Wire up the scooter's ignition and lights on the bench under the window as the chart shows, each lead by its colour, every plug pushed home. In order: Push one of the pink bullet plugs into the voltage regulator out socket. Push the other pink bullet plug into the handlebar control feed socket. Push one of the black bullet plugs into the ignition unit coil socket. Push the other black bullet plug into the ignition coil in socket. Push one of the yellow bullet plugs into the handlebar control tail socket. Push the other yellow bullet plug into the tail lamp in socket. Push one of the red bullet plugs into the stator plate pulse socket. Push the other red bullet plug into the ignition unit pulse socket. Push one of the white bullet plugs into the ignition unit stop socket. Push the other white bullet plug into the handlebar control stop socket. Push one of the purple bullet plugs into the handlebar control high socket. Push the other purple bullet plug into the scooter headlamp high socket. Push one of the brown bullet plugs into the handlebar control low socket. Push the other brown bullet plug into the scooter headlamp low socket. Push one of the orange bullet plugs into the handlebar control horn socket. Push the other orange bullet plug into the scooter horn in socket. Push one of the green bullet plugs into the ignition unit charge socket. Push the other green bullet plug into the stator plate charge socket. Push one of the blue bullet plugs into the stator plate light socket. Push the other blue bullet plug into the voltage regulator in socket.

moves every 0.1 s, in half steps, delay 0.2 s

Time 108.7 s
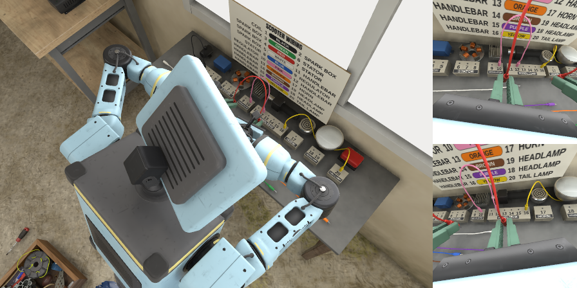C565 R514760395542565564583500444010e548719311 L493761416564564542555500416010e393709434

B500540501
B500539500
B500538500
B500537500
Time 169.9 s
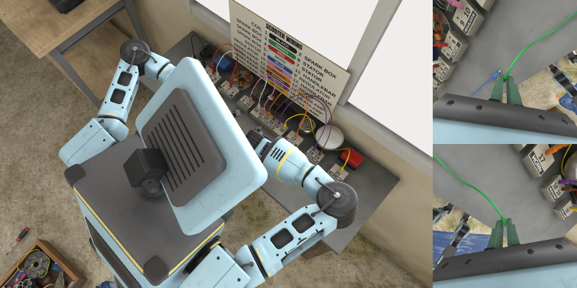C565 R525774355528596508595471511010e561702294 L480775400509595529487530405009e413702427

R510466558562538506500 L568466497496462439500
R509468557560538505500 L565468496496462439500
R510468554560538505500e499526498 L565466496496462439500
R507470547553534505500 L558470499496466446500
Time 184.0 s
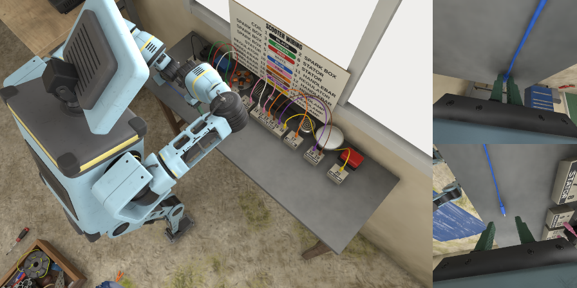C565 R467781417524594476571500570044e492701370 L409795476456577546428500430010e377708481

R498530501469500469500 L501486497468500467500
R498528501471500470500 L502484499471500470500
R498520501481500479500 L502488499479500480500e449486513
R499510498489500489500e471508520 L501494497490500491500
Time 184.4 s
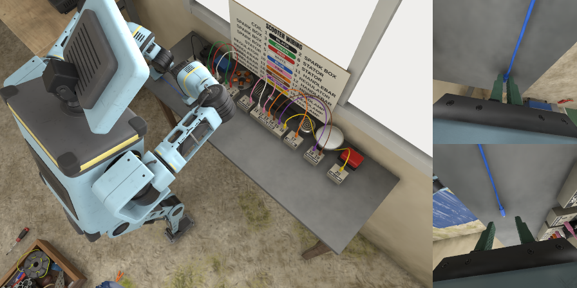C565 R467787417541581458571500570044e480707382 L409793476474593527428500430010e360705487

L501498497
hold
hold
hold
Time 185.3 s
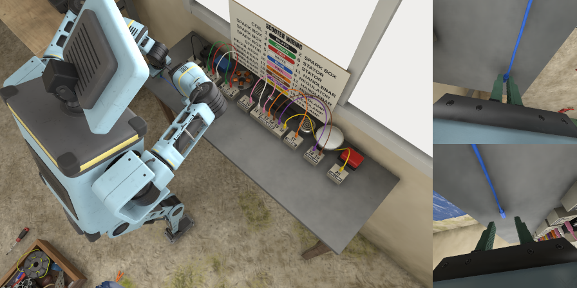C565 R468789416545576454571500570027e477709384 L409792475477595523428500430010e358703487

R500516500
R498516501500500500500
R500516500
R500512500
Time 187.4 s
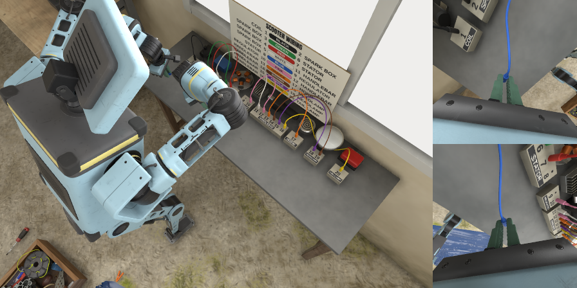C565 R471777420530595494592473529010e496696365 L428778465515598516470520407010e353702488

R544470502559538507500 L588468457496456452500e540514493
R544470502560538505500 L587468458496456452500e549518487
R546470502560538505500 L587468460497458454500e558524484
R546468502560538505500 L587468460497458454500e565530479
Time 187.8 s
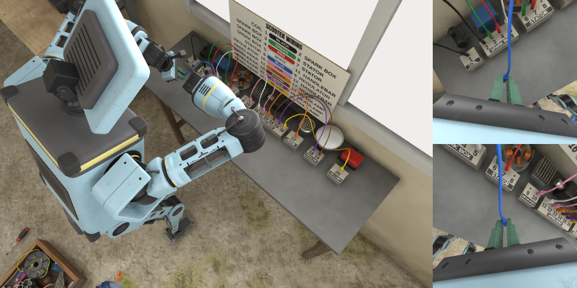C565 R480770421529591528596473489010e506695345 L446771455541588522509520403010e362705486

R548470501558538505500 L585470460495458455500e571536472
R547470505555534504500 L581468464498460456500e568534469
R546484508549530505500 L571476472497466460500e563534465
R545508521536522503500 L557490486498476473500
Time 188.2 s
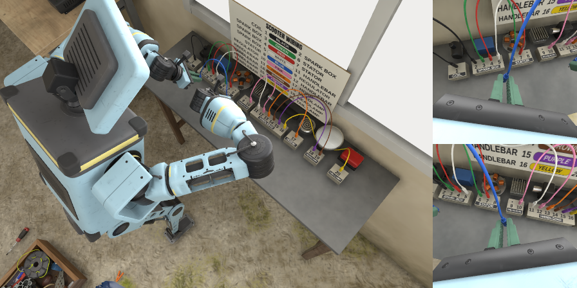C565 R490764421537574555589489455010e511702329 L465764447559573535543508410010e377712481

R545532534520512501500 L541506501499486486500
R543548545508504499500 L528518513500494494500
R542554548e493528533 L521522515
R536552544500500500500e492522535 L517520515
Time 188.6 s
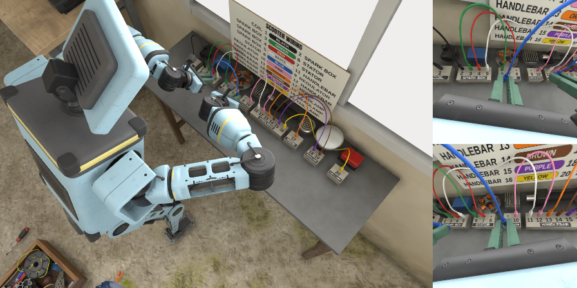C565 R500769428543564564583500444010e511711328 L474764446564565542555500416010e384717476

R529544536e492520529 L513518512
R518528523 L507510508
R508514510 L503506503
R503504503
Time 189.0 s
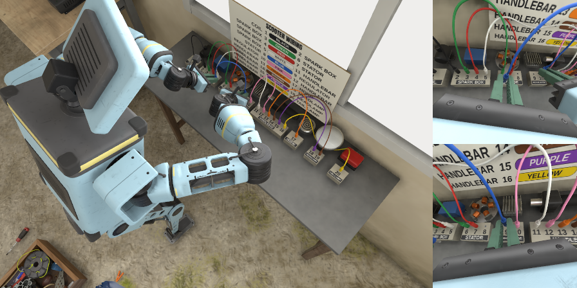C565 R507778436543564564583500444010e509715334 L478768448564565542555500416010e385719475

hold
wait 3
R498502501
R497506503
R499508503
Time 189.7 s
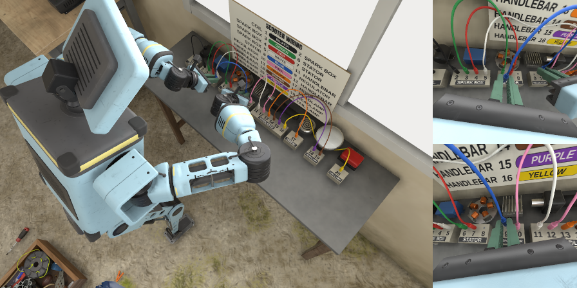C565 R507778436543564564583500444010e509715334 L478768448564565542555500416010e385719475

R499510503
R498510501
R500510500
R500510500
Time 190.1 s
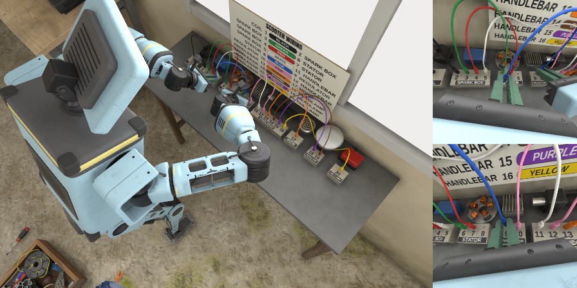C565 R507780437543564564583500444010e509717335 L478768448564565542555500416010e385719475

R500510500
R500510500
R500512500
R500514500
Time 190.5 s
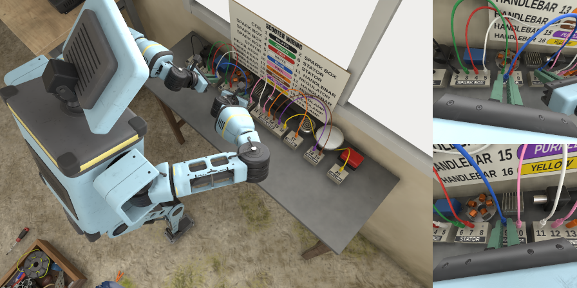C565 R507782437543564564583500444010e509718335 L478768448564565542555500416010e385719475

R500514500
R500514500
R500516500
R500520500
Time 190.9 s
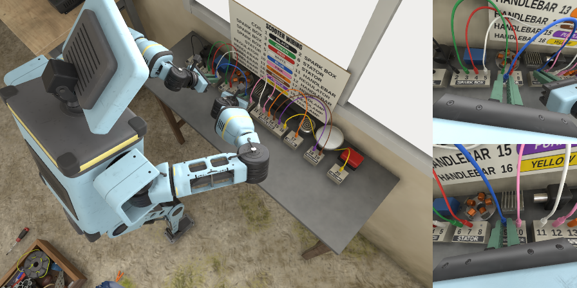C565 R507784437543564564583500444010e508720335 L478768448564565542555500416010e385719475

R500522500
R500518500
hold
hold
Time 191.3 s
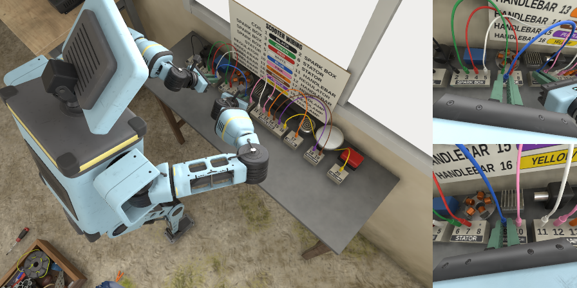C565 R507785437543563564583500444010e508721335 L477768448564565542555500416010e385719475

R500508500498500501500
R500502500500500500515e501494502
R500500500500500500508
hold
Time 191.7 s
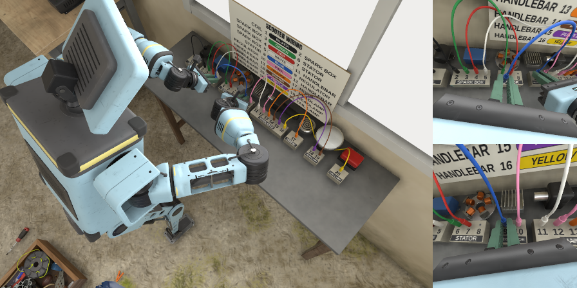C565 R507785437544563565583500444010e508721335 L478768448564565542555500416010e385719475

hold
hold
R499498498
R497494493
R491482478 L503502497
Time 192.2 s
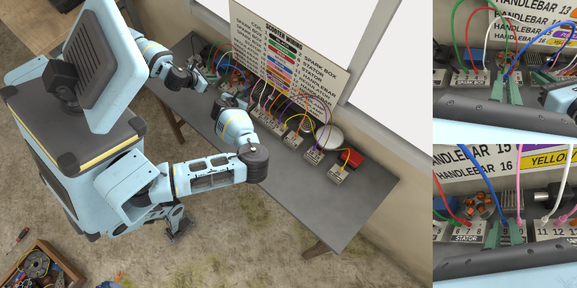C565 R507785437544563565583500444018e508720335 L478768448564565542555500416010e385719475

R486470463 L512502491
R491458443 L529506480502500499500
R498454428e516468430 L547512471e545508467
R502454418e512466420 L561522474e551510459
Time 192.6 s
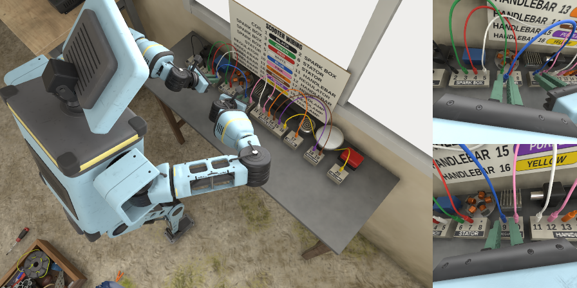C565 R505781432544563564583500444018e510718331 L479768448564565542555500416010e386719474

R503456419e507470418 L564528484e546516459
R499460436 L555536504499500498500e532520466
R495470455 L543540518
R496482474 L527528520
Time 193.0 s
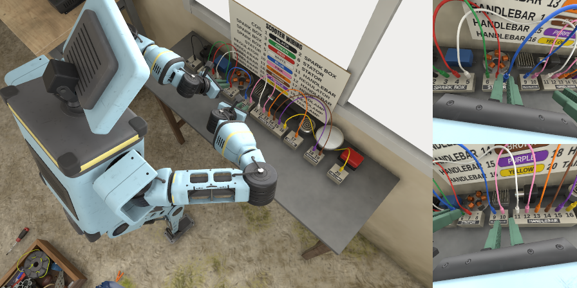C565 R504770414544563565583500444018e512710311 L492774442564564542555501416010e397723464

R498492488 L513516510
R500498496 L504506505
hold
hold
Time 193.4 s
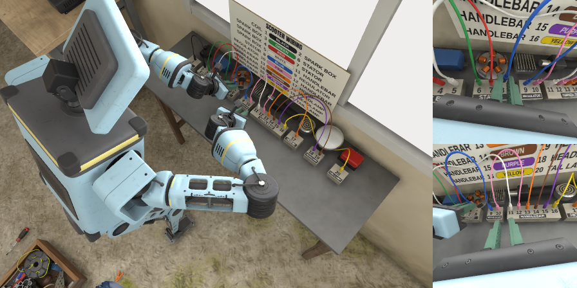C565 R503767409544563565583500444018e511709307 L497779446564564542555500416010e398725462

hold
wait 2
L500504500
L497506499
L497506499
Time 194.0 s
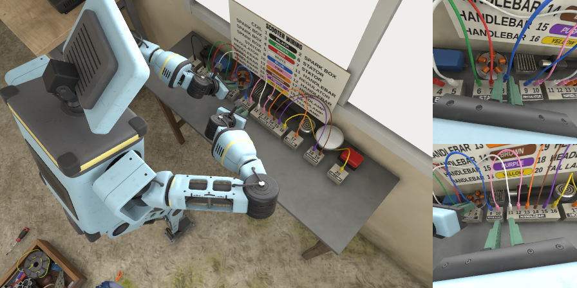C565 R504767409544563564583500444018e511709307 L497779446564564542555500416010e398725463

L499506498
L500510500
L500510500
L500510500
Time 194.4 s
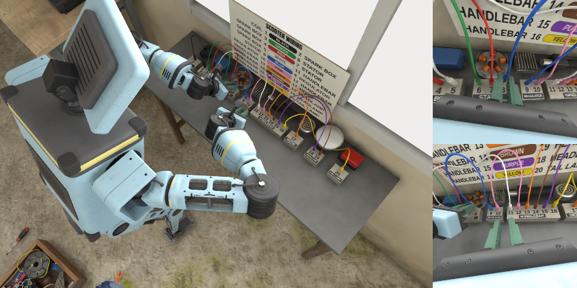C565 R504767409544563564583500444018e511709307 L497781446564564542555500416010e398726462

L500510500
L499512498
L500510500
L499512503
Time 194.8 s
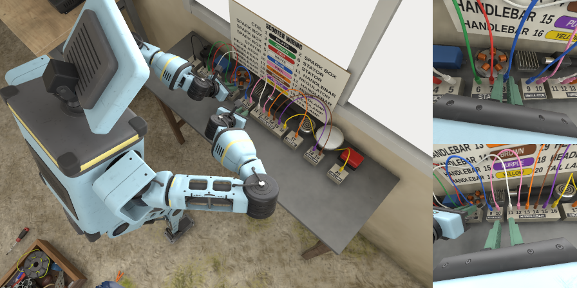C565 R504767409544563564583500444018e511709307 L497783445564564542555500416010e398728462

L499512503
L501514502
L501514502
L499516503
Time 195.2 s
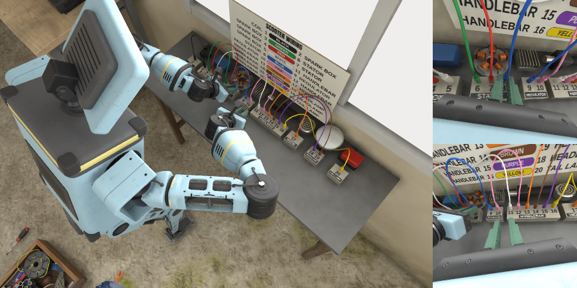C565 R504767409544563564583500444018e511709307 L497784445565564542555500416010e398729462

L499520503
L499522503
L501518502e504500494
L501502502500500500500
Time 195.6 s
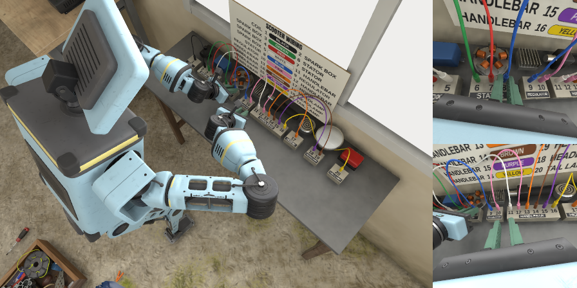C565 R503767408544563564583500444018e511709307 L497786445565563542555500416010e398730461

L501502502499500503500
hold
hold
R500500500
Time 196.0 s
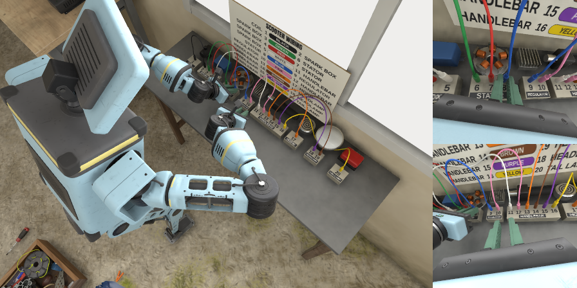C565 R504767409544563564583500444018e511709307 L497786445565564542555500416010e398729461

hold
L500502500501500502515
L498502501501500502508
hold
hold
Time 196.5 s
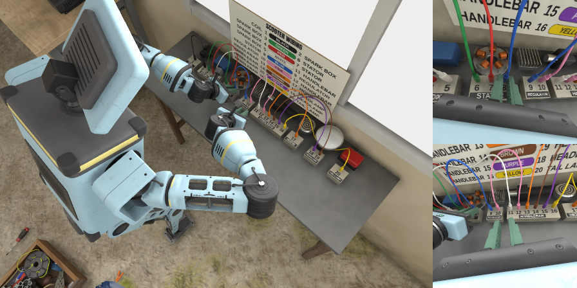C565 R504767409544563564583500444018e511709307 L497786445564564542555500416021e398729461

hold
L499496498
L493492494
L480480486
